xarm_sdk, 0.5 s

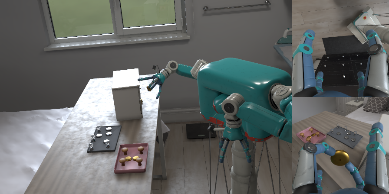R 193 -595 221, 92 2 -38, -26 -68 -69, 32, tips 0 -23 111, 83 0 119, 0 23 111, -76 0 121. L 375 253 249, 0 2 -100, 0 -100 -2, 126, tips 0 73 123, 73 0 123, 0 -73 123, -73 0 123. Base. Camera 1284 1073 1065, -49 -77 -41, -81 58 -11
right.set_servo_cartesian([193.3, -594.7, 220.8, -118.9, -38.2, -69.6])
right.set_gripper_position(219)
right.move_thumb(0.0, -22.5, 111.1)
right.move_index(82.9, 0.0, 118.9)
right.move_middle(0.0, 23.4, 110.5)
right.move_ring(-76.1, 0.0, 121.3)
left.set_servo_cartesian([375.1, 252.7, 248.8, -178.9, 0.2, -0.1])
left.set_gripper_position(850)
left.move_thumb(0.0, 72.7, 123.1)
left.move_index(72.8, 0.0, 123.1)
left.move_middle(0.0, -72.8, 123.1)
left.move_ring(-72.8, 0.0, 123.1)
base.move(0.0, 0.0, 0.0)

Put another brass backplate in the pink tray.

right.set_servo_cartesian([314.7, -526.3, 159.7, -159.5, -46.3, -21.6])
right.set_gripper_position(120)
right.move_thumb(0.0, -8.5, 101.7)
right.move_index(85.0, 0.0, 117.2)
right.move_middle(0.0, 2.9, 97.1)
right.move_ring(-77.0, 0.0, 121.2)
left.set_servo_cartesian([375.1, 252.5, 248.8, -178.9, 0.3, -0.1])
base.move(-0.1, -0.1, 0.0)
